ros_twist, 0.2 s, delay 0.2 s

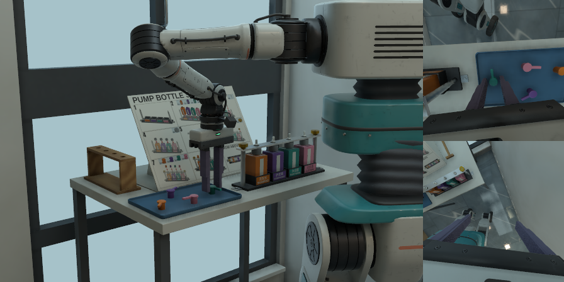R 315 -199 421, 0 0 -100, 0 -100 0, 128. L 285 384 27, 0 0 -100, -61 79 0, 35. Base. Camera -1168 563 465, 97 -12 -21, -12 -99 0

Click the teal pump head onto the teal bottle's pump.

right_twist: {linear: {x: 0.000, y: 0.000, z: 0.000}, angular: {x: 0.00, y: 0.00, z: 0.00}}
right_gripper: {position: 0.128}
left_twist: {linear: {x: 0.000, y: 0.000, z: 0.000}, angular: {x: 0.00, y: 0.00, z: 0.00}}
left_gripper: {position: 0.000}
cmd_vel: {linear: {x: 0.000, y: 0.000}, angular: {z: 0.00}}
